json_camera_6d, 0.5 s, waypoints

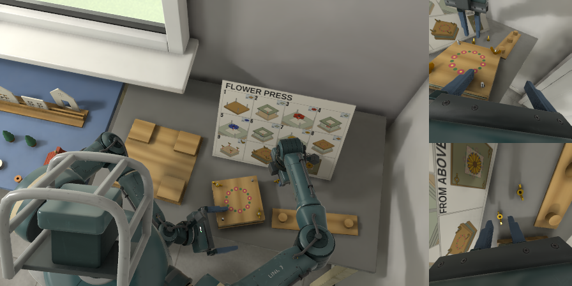R 209 109 1402, 0 44 90, 28 86 -42, 33. L 41 256 1316, 86 1 51, 22 90 -39, 110. Base. Camera 1358, 0 -43 -90
{"right": {"position": [0.209, 0.109, 1.402], "rotation": [0.961, -0.247, 0.125, 0.277, 0.863, -0.422], "gripper": 0.033}, "left": {"position": [0.041, 0.256, 1.316], "rotation": [0.458, -0.445, -0.769, 0.222, 0.896, -0.386], "gripper": 0.110}, "base": [0.000, 0.000, 0.000]}

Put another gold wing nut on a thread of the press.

{"right": {"position": [0.210, 0.113, 1.411], "rotation": [0.960, -0.249, 0.126, 0.278, 0.863, -0.423], "gripper": 0.024}, "left": {"position": [0.040, 0.261, 1.326], "rotation": [0.480, -0.476, -0.737, 0.224, 0.878, -0.422], "gripper": 0.109}, "base": [0.000, 0.000, 0.000]}
